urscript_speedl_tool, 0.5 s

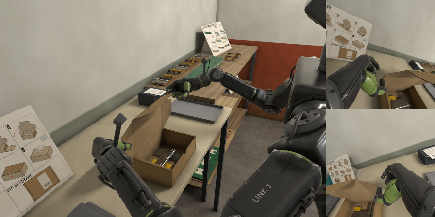R 33 442 993, -56 47 -68, -78 -1 63, 17, tips 17 24 106, 17 69 107, 6 44 74, -10 40 66, -21 39 60. L -148 443 653, 32 47 82, 93 -1 -36, 17, tips 17 -24 106, 17 -69 107, 6 -43 75, -10 -40 66, -22 -39 60. Base. Camera 638, -1 44 90, 100 2 0

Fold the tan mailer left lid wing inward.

speedl(in_tool([0.001, -0.001, 0.030, -0.03, 0.00, 0.02]), a=5) # right
rq_move(228) # right
set_thumb([0.000, 0.011, -0.002]) # right
set_index([0.000, -0.008, 0.000]) # right
set_middle([0.000, 0.000, 0.000]) # right
set_ring([0.000, 0.000, 0.000]) # right
set_little([0.000, 0.000, 0.000]) # right
speedl(in_tool([0.000, -0.001, 0.031, 0.00, 0.00, 0.00]), a=5) # left
rq_move(225) # left
set_thumb([0.000, -0.008, 0.000]) # left
set_index([0.000, 0.009, 0.000]) # left
set_middle([0.000, 0.000, 0.000]) # left
set_ring([0.000, 0.000, 0.000]) # left
set_little([0.000, 0.000, 0.000]) # left
set_base([0.000, 0.000, 0.000])
